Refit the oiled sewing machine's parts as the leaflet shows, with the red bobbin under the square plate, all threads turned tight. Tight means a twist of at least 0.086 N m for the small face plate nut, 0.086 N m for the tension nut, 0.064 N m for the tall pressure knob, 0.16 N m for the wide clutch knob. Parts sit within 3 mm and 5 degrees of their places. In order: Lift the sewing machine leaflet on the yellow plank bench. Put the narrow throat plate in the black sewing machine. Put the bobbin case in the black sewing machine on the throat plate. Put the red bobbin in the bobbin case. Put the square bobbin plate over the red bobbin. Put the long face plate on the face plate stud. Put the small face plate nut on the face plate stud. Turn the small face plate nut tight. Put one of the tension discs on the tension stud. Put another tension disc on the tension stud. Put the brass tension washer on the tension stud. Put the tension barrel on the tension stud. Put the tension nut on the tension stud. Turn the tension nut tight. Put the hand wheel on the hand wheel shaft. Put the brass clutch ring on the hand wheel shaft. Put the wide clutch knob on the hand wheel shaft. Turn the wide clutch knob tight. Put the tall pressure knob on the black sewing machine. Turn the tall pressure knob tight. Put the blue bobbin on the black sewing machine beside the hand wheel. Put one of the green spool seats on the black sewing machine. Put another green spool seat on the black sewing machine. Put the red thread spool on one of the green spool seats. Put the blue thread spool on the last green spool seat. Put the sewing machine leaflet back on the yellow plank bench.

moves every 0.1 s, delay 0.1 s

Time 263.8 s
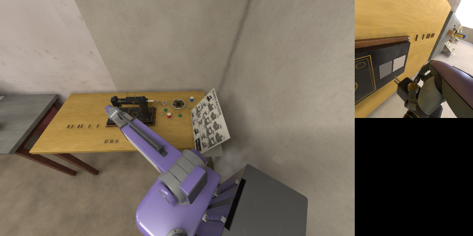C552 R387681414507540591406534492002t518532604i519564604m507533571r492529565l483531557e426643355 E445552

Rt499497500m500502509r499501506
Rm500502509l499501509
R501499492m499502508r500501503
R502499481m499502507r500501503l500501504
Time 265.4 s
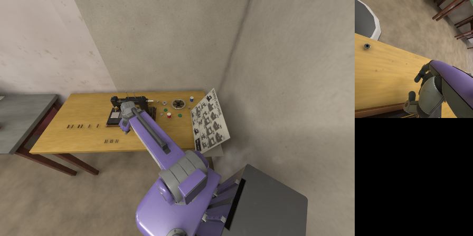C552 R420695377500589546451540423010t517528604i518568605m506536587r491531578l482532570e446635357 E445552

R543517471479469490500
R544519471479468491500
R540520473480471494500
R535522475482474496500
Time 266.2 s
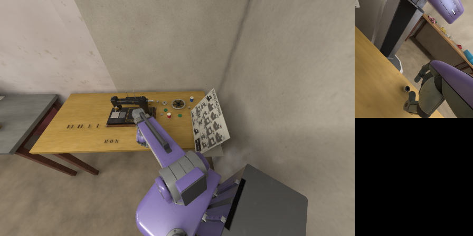C552 R447712355499600500519500402010t517527604i518568605m506536587r491531578l482532570e452653362 E445552

R500501500500499500500
hold
R501500500500500500500
hold
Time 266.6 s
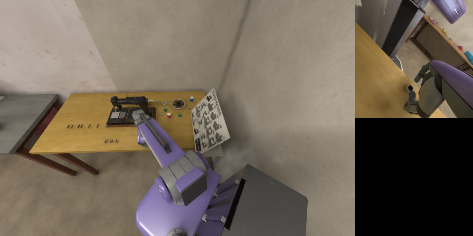C552 R447714355500600500520500402010t517527604i518568605m506536587r491531578l482532570e451655362 E445552

Rt501501500i500499500
R500504500t500502499i500497499r500500499l501500500
R500511499t500501500i500499500l501500501
R501514499
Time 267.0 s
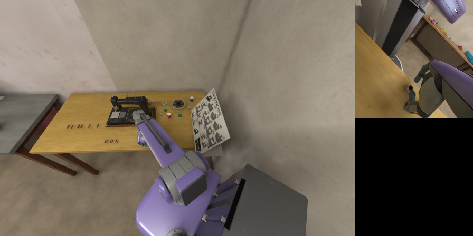C552 R447714355500600500519500402008t518528604i518567605m506536587r491531578l482532570e451656362 E445552

R501513500501500500500
R501508500
hold
hold
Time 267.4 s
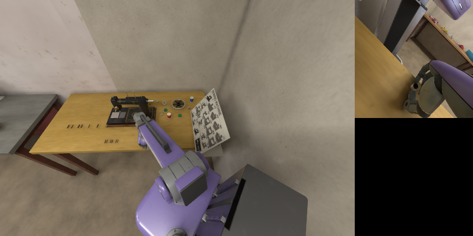C552 R447719355500600500519500402008t517529604i518567605m506536587r491532578l482532570e451660362 E445552

hold
Rt500502500i500498500
R500501500500501500500t500504500i500496500
Rt500504500
R500501501500500500500t500503500i500496500
Rt500502500i500496500
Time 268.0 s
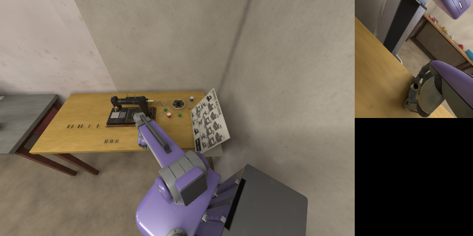C552 R447719355500600500518500402003t517532604i518563604m506536587r491532578l482532570e451660362 E445552

R500500501t500502500i500496500
Rt500503500i500496500
Rt500501500i500499500
Rt501502498i501497498m500500499l500500499
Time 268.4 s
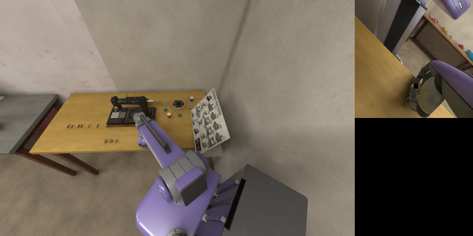C552 R447719355500600500519500402000t517534605i519559604m506536587r491532578l482532570e451660362 E445552

Rt501505497i501495497m500498496r500499496l501499497
R501498500t501507496i501493496l502499496
R501495500m500498496r500499496l502500496
R501492500t500508496i501492496m500498496r500499496l502500496
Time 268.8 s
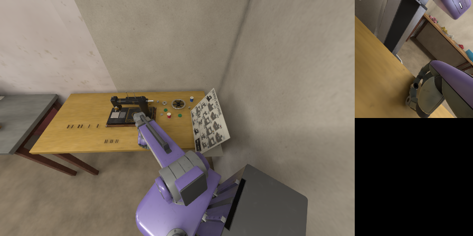C552 R447719355500600500519500402000t518535604i519558603m506534583r491531575l483531566e451660362 E445552

R500490500m500498496r500499496l501499496
R500489500m500499496r500499496l501499496
R500488500i502492496m500499496r500499496l500499496
R501489500m500499496r500499496
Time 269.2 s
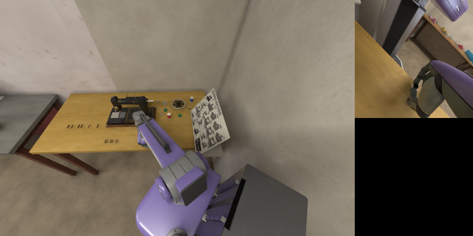C552 R447715355500600500519500402000t517536604i519559604m506533578r492530571l484530561e451657362 E445552

R501491500m500499496r500499496l500500498
R500495500m500499496r500500496
Rt501507496r500500496l501501499
Rm500500497r500500496l500501499
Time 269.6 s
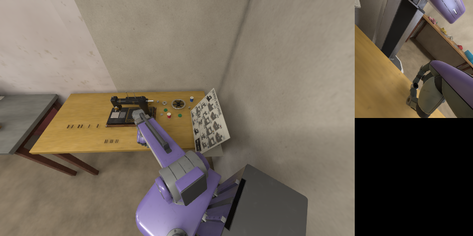C552 R447713355500600500519500402000t517536604i520559604m507531573r492529567l483530558e451654362 E445552

hold
hold
R500489500501500500500m500501499r500500497
R496479502504501500500
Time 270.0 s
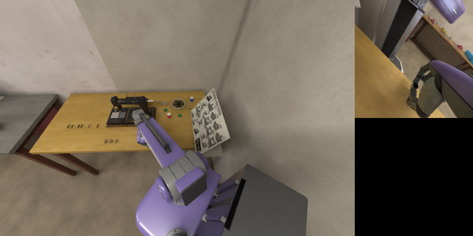C552 R447712355500600500519500402000t518536604i520559604m507531571r492529565l483531556e451654362 E445552

R483473509514504499500
R470476516525507498500
R459479521533510498500
R455482522536511499500
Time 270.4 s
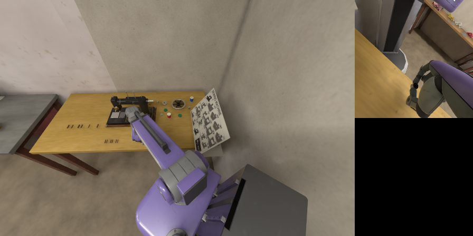C552 R439703360503597523513522403000t518536604i520559604m507532570r492529564l483531556e447644357 E445552

R453484524538512501500
R453485525538511504500
R453486526538510508500
R453485527537509511500
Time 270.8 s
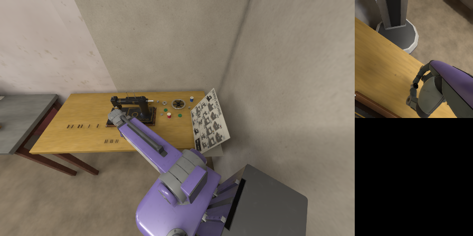C552 R422696372510575566499566425000t518536604i520559604m507532570r492529564l483531556e434636345 E445552

R453485528537506514500
R453484529537503515500
R454483530537500516500
R454482533536497515500
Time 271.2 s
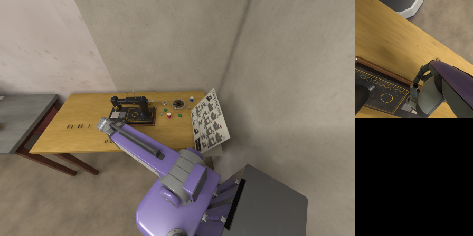C552 R403689384507536593480592466000t518536604i520559604m507532570r492529564l483531556e423638335 E445552

R457483534531495513500
R463486533525494509500
R477491530516495506500
R490497526508497503500
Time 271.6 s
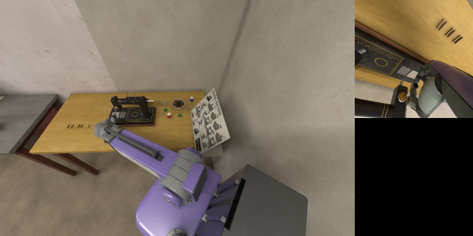C552 R387681398500499600467594501000t518536604i520559604m507532570r492529564l483531556e415646334 E445552

R498499517
R500500507501499500500
hold
hold
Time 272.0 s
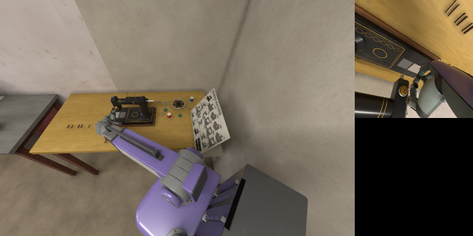C552 R386681403498495600465594504000t518536604i520559604m507532570r492529564l483531556e413649339 E445552

Rt502507495
R501499501
R501499506
R501499511
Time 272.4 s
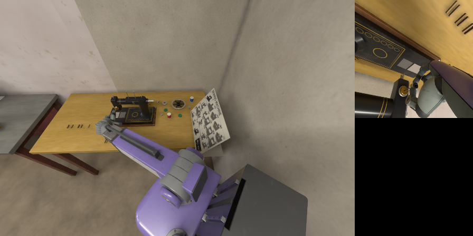C552 R386681404498495600466594504000t519536604i520559604m507532570r492529564l483531556e413649339 E445552

R501499513
R501499509
R501499505
R501499502
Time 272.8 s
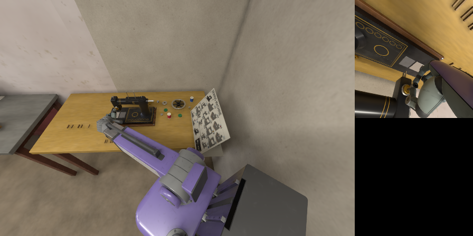C552 R386680408498495600466594504000t519536604i520559604m507532570r492529564l483531556e413649343 E445552

hold
hold
R501499507
R501499513
R501499515
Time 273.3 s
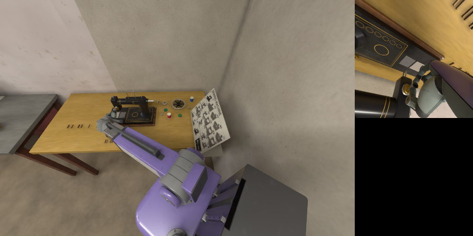C552 R386680409498495600466594504000t519536604i520559604m507532570r492529564l483531556e413649344 E445552

R501499512
R501499507
hold
hold
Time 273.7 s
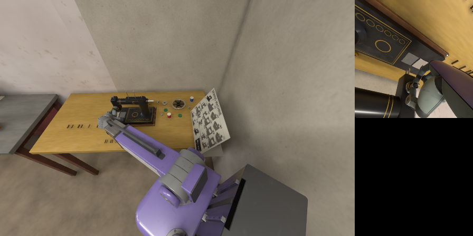C552 R385680413498495600466594504000t519536604i520559604m507532570r492529564l483531556e412649348 E445552

Rt500503498i500496498r500500499
Rt500499500i500499500r500500501l500500501
Ri500501500r499500500l499500500
Rt500499500r500500499l500500499
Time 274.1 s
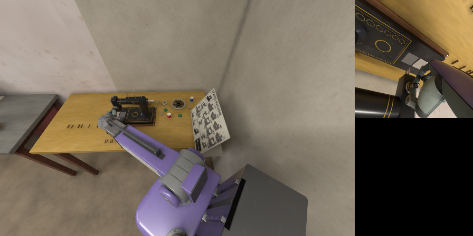C552 R385680413498495600466594504000t519536604i520559604m507532570r492528564l483531556e412649348 E445552

Ri500501500r500500499l501500500
Rt500498500i500501501l501500500
Rt500494500i500505502m500500501r500500501l500500501
Ri499507502m500501508r500501506l500500506
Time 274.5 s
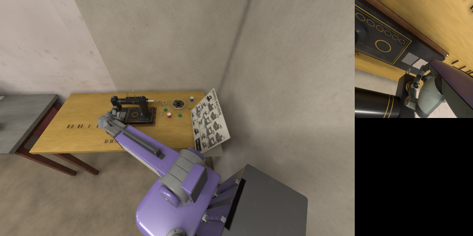C552 R386680413498495600466594504000t519533604i520561604m507532570r492528564l483531556e412649348 E445552

Rt499497500i498507502m500502509l500501510
Rt499500500i498503501m500502509r499503507l500500506
Rt499501500i499499500m500503508r499501507l500501507
R501499499t499498500i499501500m500502507r499501506l500501506
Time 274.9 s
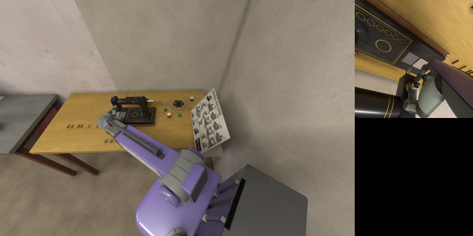C552 R386680413498495600466594504006t518529604i518567606m507534580r492530572l482531564e412649348 E445552

R501499490t499495500i499504500l500501506
R503500479500501501500r500501502l500501502
R514503475498508504500t500497500l500501502
R526506479496517508500
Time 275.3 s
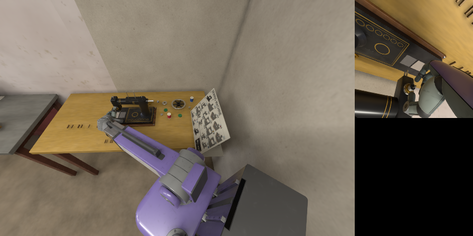C552 R386681408499495600465593504013t517525604i517570606m507536586r491531578l482532569e413649345 E445552

R539509485495526513500t500499500
R547512488494532516500
R552513489494535518500
R553513490494535519500
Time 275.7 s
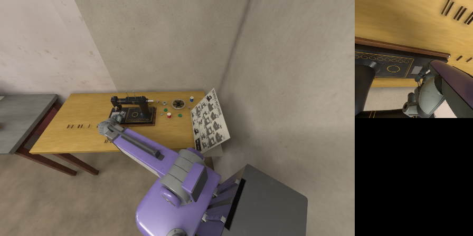C552 R403685402534505594451586513014t517524604i517571606m507536586r491532578l482532570e416650339 E445552

R553513490495535520500
R555514491496536521500
R554513492496535521500
R554512494496535521500
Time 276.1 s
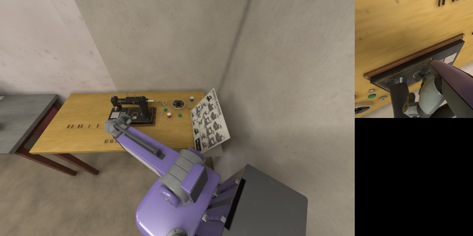C552 R425691397569524568440572534014t517524604i517571606m507536586r491532578l482532570e423649341 E445552

R552511498497534521500
R551510502497534522500
R549510507497533523500
R547509512497533524500
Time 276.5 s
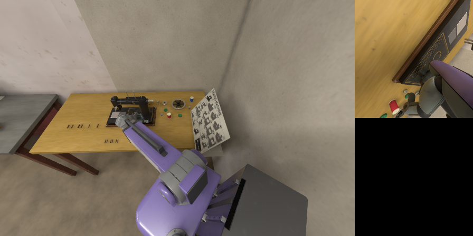C552 R446697395581550531443557559014t517524604i517571606m507536586r491532578l482532570e436647347 E445552

R542508518498531525500
R537508523500529527500
R530510529501526529500
R523511534503523531500
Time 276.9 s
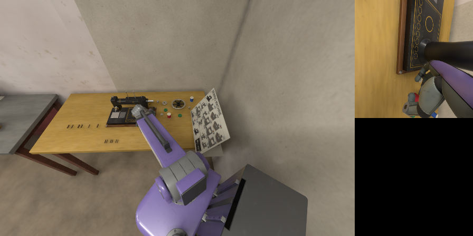C552 R461702401564577498455539580014t517524604i517571606m507536586r491532578l482532570e454644359 E445552

R516511540505521532500
R512510544508520532500
R511510546510518531500
R512510543511516528500m500500501
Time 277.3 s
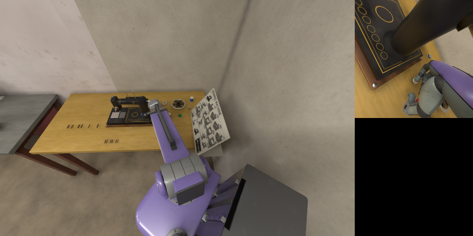C552 R466707417523597491469516594014t517524604i517571606m507536586r491532578l482532570e472646372 E445552

R509514531509512519500
R505519516505506510500
R501516505503502503500
hold
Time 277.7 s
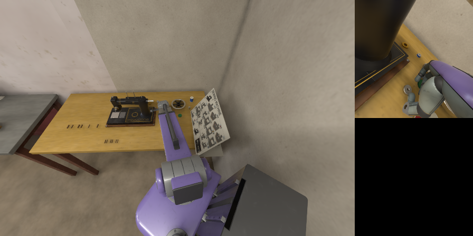C552 R468713428500600499481501598014t517524604i517571606m507536587r491532578l482532570e483654378 E445552

hold
hold
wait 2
R499500500
hold
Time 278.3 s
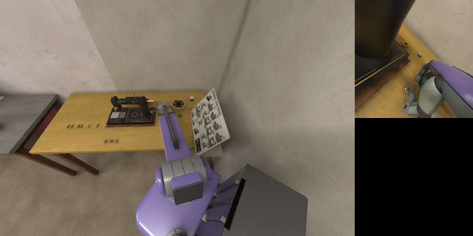C552 R468714428500600500481500598014t517524604i517571606m507536587r491532578l482532570e483656378 E445552

hold
R500499499
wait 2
R500506500
R500512499
R500514499
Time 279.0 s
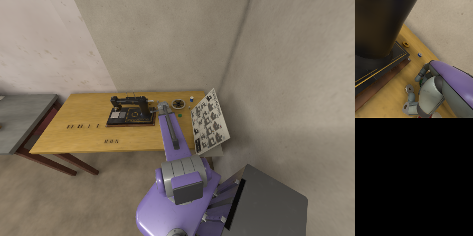C552 R468715428500600500481500598014t517524604i517571606m507536587r491532578l482532570e482656378 E445552

R500511500
R500506500
hold
R501501499i500501500
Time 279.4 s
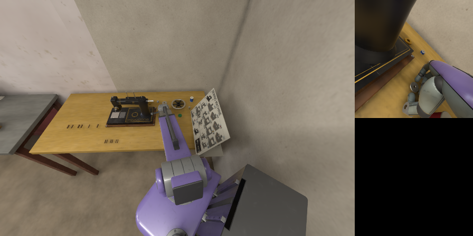C552 R468719428500600500481500598014t517524604i517570605m507536587r491532578l482532570e482660378 E445552

R501501499499500500500
hold
hold
R500501500t500504500i500497500
Rt500507500i500494500
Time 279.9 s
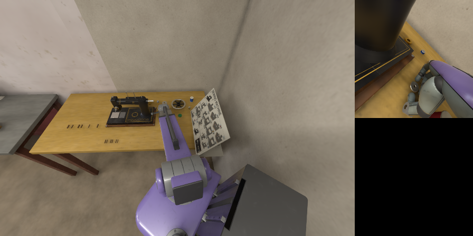C552 R468719427500600500481500598014t517524604i517571605m507536587r491532578l482532570e482660378 E445552

Rt500510500i501491500
Rt500500499i500499500m500500499l501500500
Rt500501498i500498499m500499497r500499496l501499498
Rt501503497i501496497m500498496l502499496
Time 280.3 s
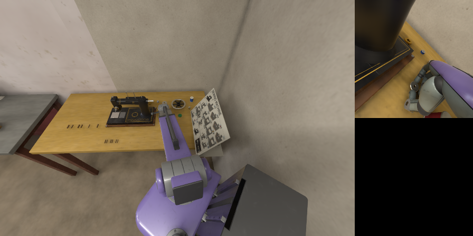C552 R468719428500600500481500598006t517530604i518566605m507536587r491532578l482532570e482660379 E445552

Ri501496498m500498496r500499496
Rt501506499i501494499m500498496r500499496l502500496
R500498500m500498496r500499496l501499496
R500495499m500499496r500499496l501499496
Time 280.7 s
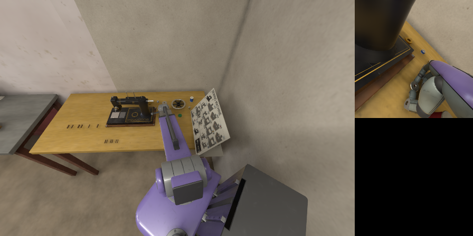C552 R468720428500600500481500598004t518530603i518565604m507534582r491531574l483531565e482660378 E445552

R500492499t501507498i501494498m500499496r500499496l501499496
R500490500t501508497m500499496r500499496l501500496
R500488500m500499496r500499496
R500487500m500499496r500499496
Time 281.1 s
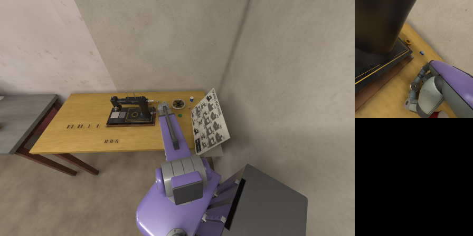C552 R468717427500600499481500598003t518531604i518564605m507532577r492529570l484530560e482658378 E445552

R500488500m500500497r500500496l500501498
R500491500
Ri501494497m500501498r500500497
hold
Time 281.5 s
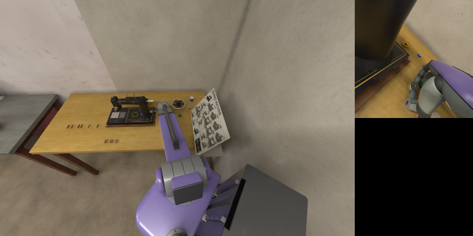C552 R468713427500600500481500598002t517531604i518564605m507532573r492529566l483531557e482654378 E445552

Rm500501498r500500497
hold
hold
R500489497500498498500
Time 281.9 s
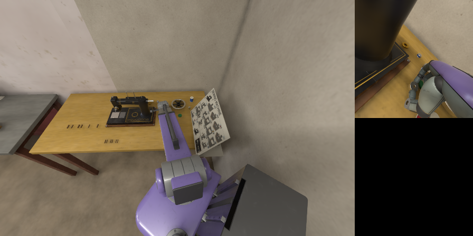C552 R468713427500600500481500598003t517531604i518564604m507533570r492529564l483531556e482654378 E445552

R500480493499494495500
R499480485497486487500
R499488477496478480500
R499493472495472475500
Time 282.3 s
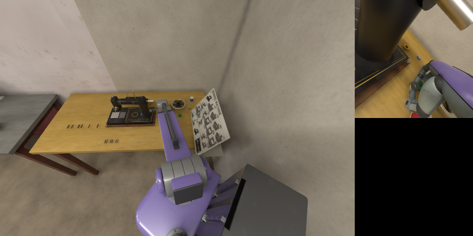C552 R468707425508600498473504596003t518531604i518564604m507533570r492529564l483531556e481649377 E445552

R499495470494471474500
R499494471493470474500
R498494472492470474500
R495493474492470474500
